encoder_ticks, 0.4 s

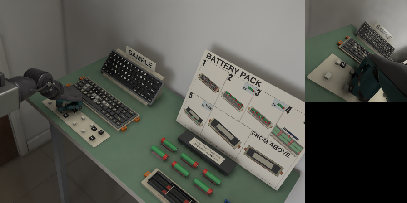R joints -10 80 71 -12 -45 20, 693 104 -13, -1 0 -100, 100 -7 -1, 0, tips 18 35 104, 19 60 104, 7 36 86, -9 31 78, -18 32 70. Torso joints 649. Base. Camera 216 -596 811, 61 42 -67, 66 -75 12
1933,2955,71,1916,1538,2271,0,18,35,104,19,60,104,7,36,86,-9,31,78,-18,32,70,649,0,0,2048

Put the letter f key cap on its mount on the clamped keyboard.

1933,2958,71,1916,1534,2270,0,17,36,102,19,57,103,7,35,83,-9,30,75,-17,31,66,649,0,0,2048
